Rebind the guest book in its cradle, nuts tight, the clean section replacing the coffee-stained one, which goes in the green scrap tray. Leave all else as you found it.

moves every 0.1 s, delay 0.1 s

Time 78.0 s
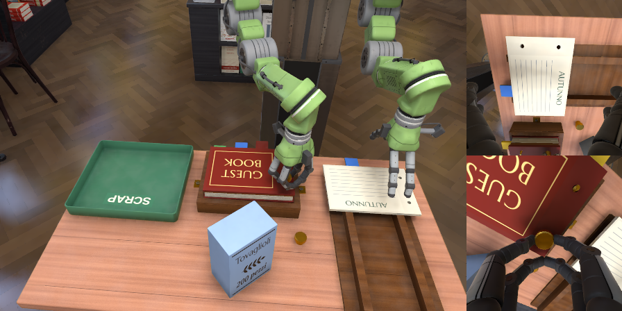C544 R536667400500600500587500548023t519481646i518520646m482504640r482495641e517618474 L598658403500600500492500400126t518600627i518398629m482398629r482602629e606621476

Ri501451467
R500498501i501451467
Ri501451467
Ri501451466
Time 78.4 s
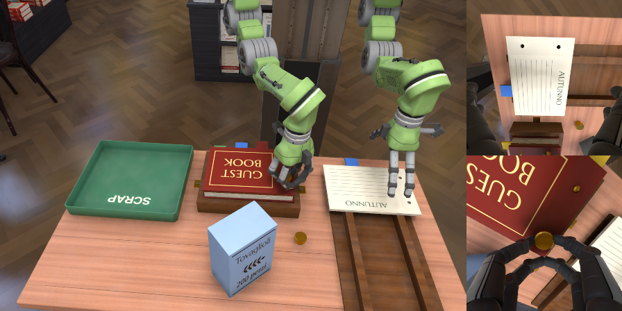C544 R536667400500600500588500548023t518481646i518520646m482504640r482495641e517617474 L598658403500600500492500400126t518600627i518398629m482398629r482602629e606621476

Ri501451466
R500499501i501451467
R500500501i502451467
R500501501i502451466
R500502501i502451466
R501501502500488500500i502451466
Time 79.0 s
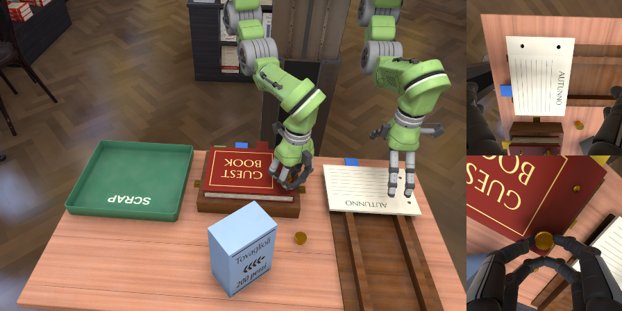C544 R536668400500600500588500548023t518481646i518520646m482504640r482495641e517618474 L598658403500600500492500400126t518600627i518398629m482398629r482602629e606621476

R503500505500467500500t500536480i502451467
R504500507500452500500i502451467
R504500508500448500500i502451467
R502500509500448500500i502451466
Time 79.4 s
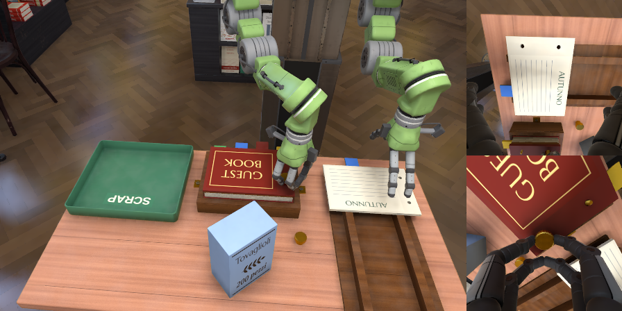C544 R538668401500600500560500580023t518481646i518520646m482504640r482495641e518616475 L598658403500600500492500400126t518600627i518398629m482398629r482602629e606621476

R501500509500448500500i502451466e499500506
R499500509500448501500i502451466e499505506
R498500509500448500500i502451467e498504507
R496500508500448500500i502451467e497503507
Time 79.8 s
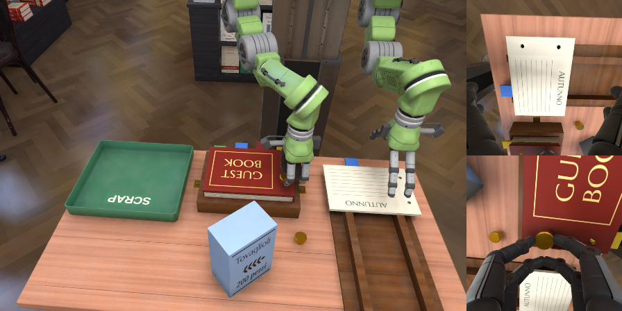C544 R538668405500600500485500599023t518481646i518520646m482504640r482495641e517616478 L598658403500600500492500400126t518600627i518398629m482398629r482602629e606621476

R495500508500448500500i502451466e497503507
R494500507500448500500i502451466e497502506
R492500505500447500500i502451466e497502504
R492499503500448500500i502451467e497502503
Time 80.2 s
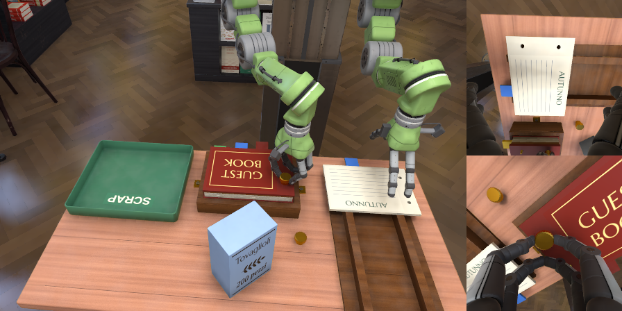C544 R537668408500600500419500559023t518481646i518520646m482504640r482495641e516617481 L598658403500600500492500400126t518600627i518398629m482398629r482602629e606621476

R491499502500448500500i502451467e498501502
R491500501500448500500i502451466e498501501
R492500499500448500500i502451466e498499500
R494499499500459500500i502451467
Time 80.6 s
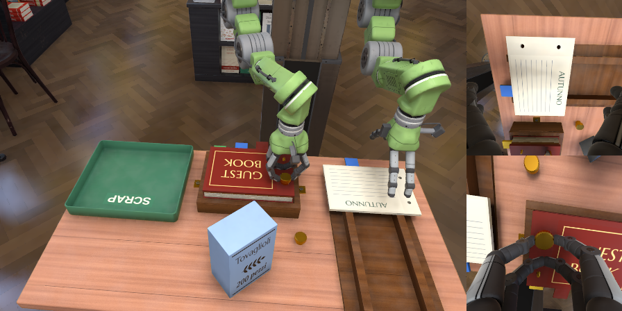C544 R533668408500600500401500483023t518481646i518520646m482504640r482495641e515618482 L598658403500600500492500400126t518600627i518398629m482398629r482602629e606621476

R497497499500480500500i502451466
R499496500i502451466
R500495501i502451466
Ri502451466
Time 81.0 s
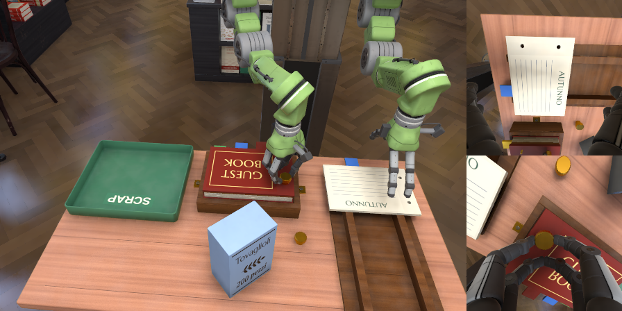C544 R532667408500600501415500448023t518481646i518520646m482504640r482495641e515616482 L598658403500600500492500400126t518600627i518398629m482398629r482602629e606621476

R500498501i502451466
Ri502451466
Ri502451466
Ri502451466
Ri502451466
Ri502451466
R500494501499501500500i502451466
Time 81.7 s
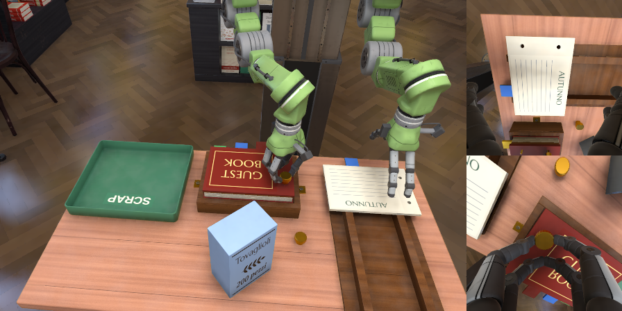C544 R532667408500600500414500448023t518481646i518520646m482504640r482495641e515616482 L598658403500600500492500400126t518600627i518398629m482398629r482602629e606621476

R501485500499502500500i502451466e501498497
R504482495500510500500i502451466e503497490
R510485487500524500500i502451466
R514491481500533500500i502451466
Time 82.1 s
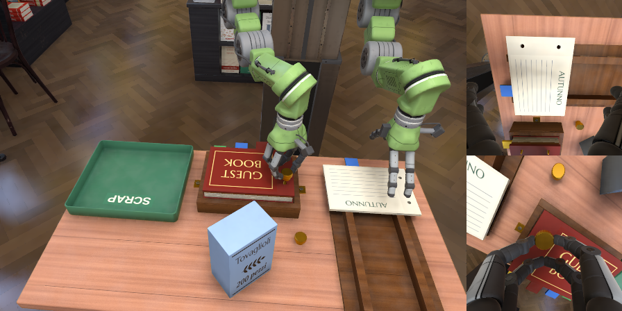C544 R532662407500600500411500455023t518481646i518520646m482504640r482495641e515615480 L598658403500600500492500400126t518600627i518398629m482398629r482602629e606621476

R516496478500537500500i502451466
R516499478500538500500i502451466
R516499479500538500500i502451466
R516499479499538499500i502451466
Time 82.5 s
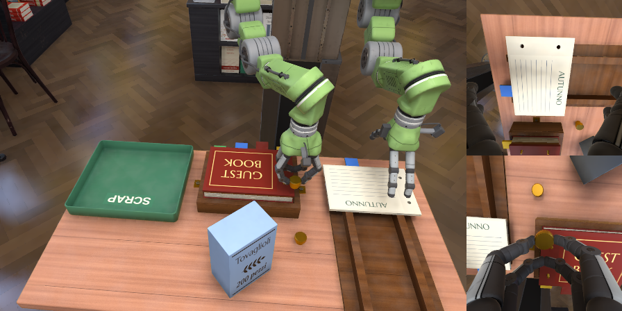C544 R539660397500600501400499507023t518481646i518520646m482504640r482495641e519615469 L598658403500600500492500400126t518600627i518398629m482398629r482602629e606621476

R516499479499538499500i501451466
R516499479499538500500i501451466
R515499479499538500500i501451466
R515499479499538500500i501451466
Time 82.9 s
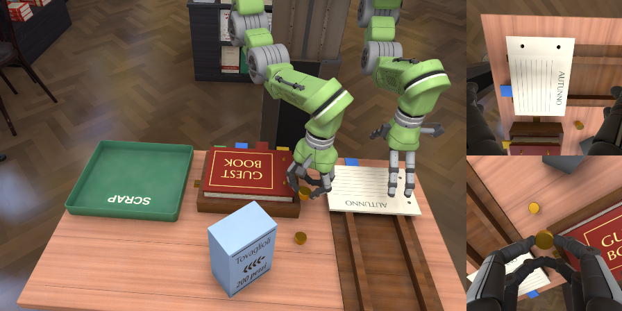C544 R546660387500600501420499561023t518481646i518520646m482504640r482495641e524616458 L598658403500600500492500400126t518600627i518398629m482398629r482602629e606621476

R516498478499539500500i501451466
R516498478499539499500i501451466
R516498479499538499500i501451466
R514505482499534500500i501451466
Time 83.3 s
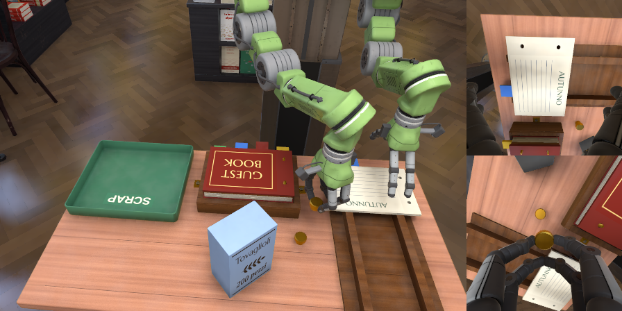C544 R553660377500600501467499595023t518481646i518520646m482504640r482495641e529614448 L598658403500600500492500400126t518600627i518398629m482398629r482602629e606621476

R510516486499526500500i501451466
R506524492499517499500i501451466
R502527498i501451466
R499527501i501451466
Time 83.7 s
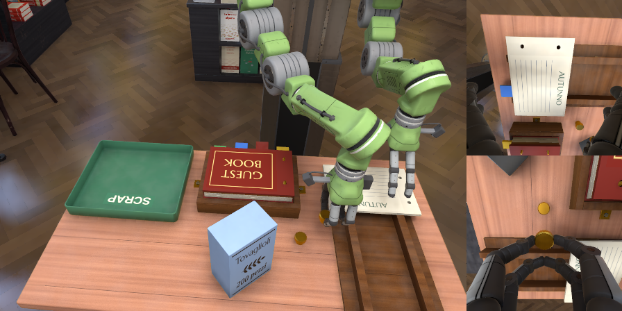C544 R558666370500600501507499600023t518481646i518520646m482504640r482495641e532613442 L599658403500600500492500400126t518600627i518398629m482398629r482602629e606621476

R499526502499500500500i501451466
R499524502i501451466
R499522501i501451466
R499520501i501451466
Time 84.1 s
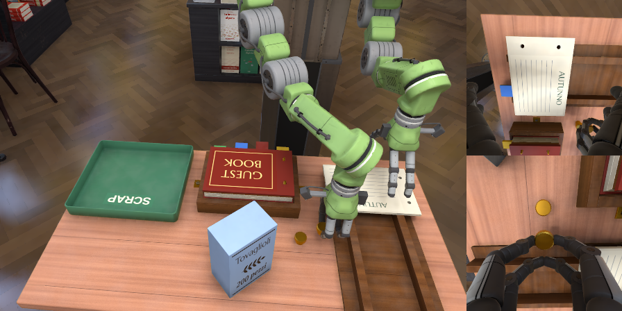C544 R558678370500600500509500600023t518481646i518520646m482504640r482495641e532616443 L598658403500600500492500400126t518600627i518398629m482398629r482602629e606621476

R499518501i501451466
R499515502i501451466
R499510501i501451466
R499506501t500519492i501471487m500484491r500517491
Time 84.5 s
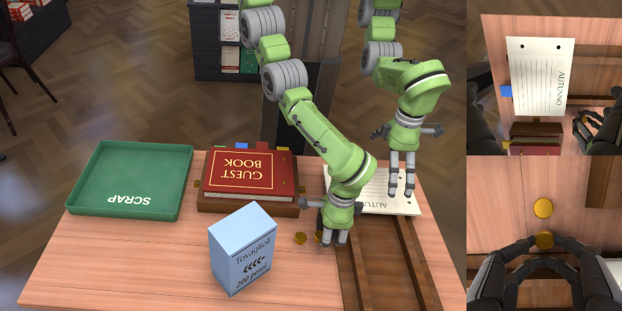C544 R558687370500600500509500600023t518481646i518520646m482504640r482495641e532618442 L599658403500600500492500400126t518600627i518398629m482398629r482602629e606621476

Rt500499500i500499500m500499500r500501500
R500500502i500501500m500501500r500499500
Rt500499500i500501500m500501500r500499500
Rt500499500i500501500m500501500r500499500
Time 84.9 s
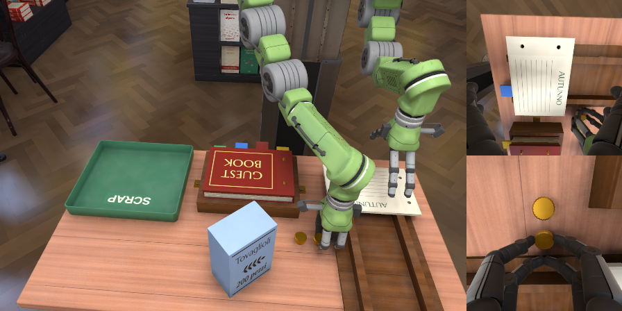C544 R558688370500600500508500600027t518479647i518521647m482506641r482493642e532618442 L598658403500600500492500400126t518600627i518398629m482398629r482602629e606621476

Rt500498500i500502500m500502500r500498500
Rt500492500i500508500m500514503r500486503
R499499501t500490500i500509500m500518504r500482504
Rt500494500i500506500m500518504r500483504
Rt500499500i500502500m500512503r500489502
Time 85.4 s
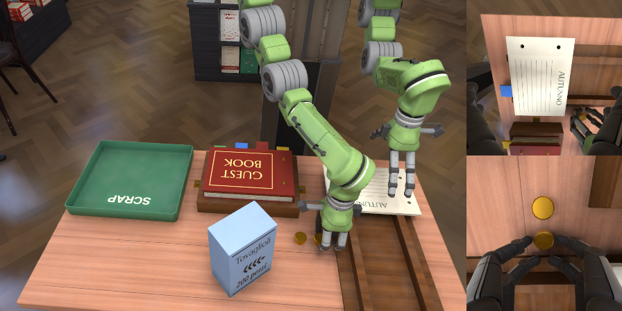C544 R558689370500600500508500600040t518472647i518528647m482516643r482483644e532618442 L599658403500600500492500400126t518600627i518398629m482398629r482602629e606621476

Rm500507502r500493501
Rr500494501
Rm500504501r500497501
hold
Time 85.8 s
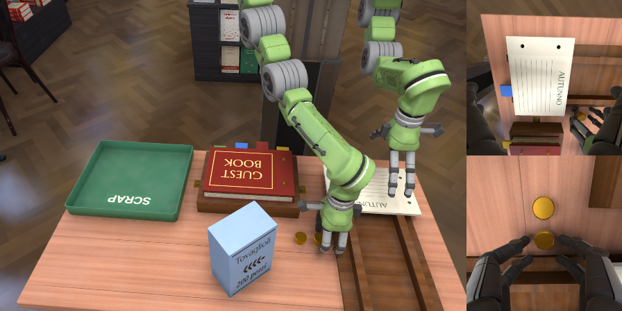C544 R558688370500600500508500600044t518470647i518530647m482527646r482471646e532618442 L598658403500600500492500400126t518600627i518398629m482398629r482602629e606621476

Rm500504501
hold
Rm500504501r500499500
R499498502
R499490502
R499480501
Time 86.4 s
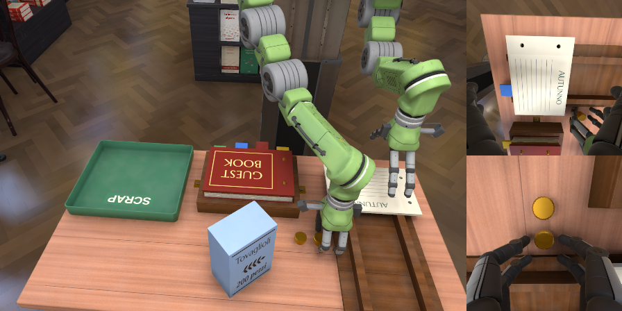C544 R558688370500600500508500600044t518470647i518530647m482530647r482470647e532618442 L599658403500600500492500400126t518600627i518398629m482398629r482602629e606621476

R499471501m500499500
R499466502m500498499
R499464501
R496465504501503500500t500497500i500503500m500502500r500497500
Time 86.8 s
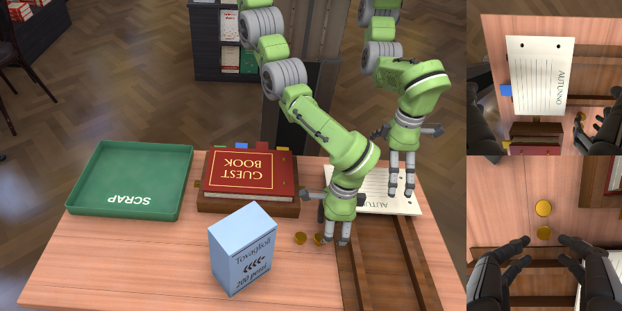C544 R558677370500600499509501600044t518470647i518530647m482531647r482470647e532617443 L598658403500600500492500400126t518600627i518398629m482398629r482602629e606621476

R486470514501513500500t500491500i500508500m500508500r500491500
R475479524501524500500t500486500i500514500m500514500r500486500
R467489532500531500500t500483500i500517500m500517500r500483500
R462495536501536500500t500482500i500519500m500519500r500482500 L497499502
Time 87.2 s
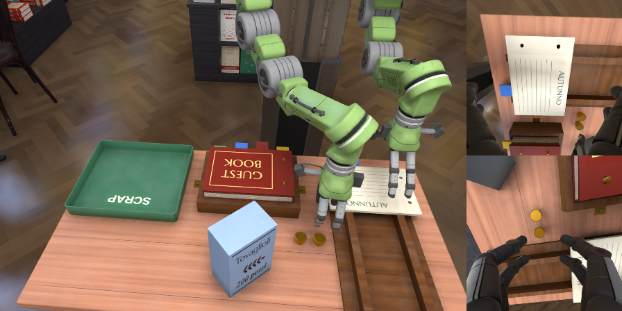C544 R553664375500600500527500596058t518463647i518536647m482537647r482463647e529618447 L599659403500600500492500400126t518600627i518398629m482398629r482602629e606621476

R460498538501538500500t500482500i500519500m500519500r500481500 L490500503
R459499536501538501500t500482500i500519500m500519500r500481500 L482501504
R458499532502538501500t500482499i500519499m500519499r500481499 L471502505
R456498526502538500500t500485499i500515499m500515499r500485499 L461502507
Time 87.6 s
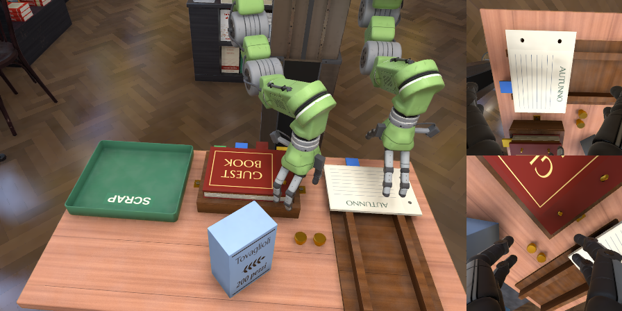C544 R536662391500600498574501567103t518440647i518559648m482559647r482441647e520627462 L595659404500600500492500400126t518600627i518398629m482398629r482602629e605621476

R452498519501538500500 L455503508
R449498513501538500500 L453504508
R448498509501538500500t501500500 L452503508
R448498507501538501500 L452503509
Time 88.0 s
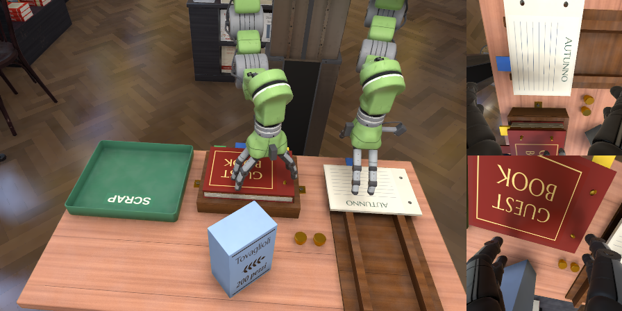C544 R516661399501600499599499516126t518425646i518574646m482574646r482426646e512627471 L576660407501600500492500400126t518600627i518398629m482398629r482602629e602621476

R448497506501538501500 L453503509
R448496506501537500500 L453503509
R449496507501537500500 L453504509
R449496507500538501500 L454504508
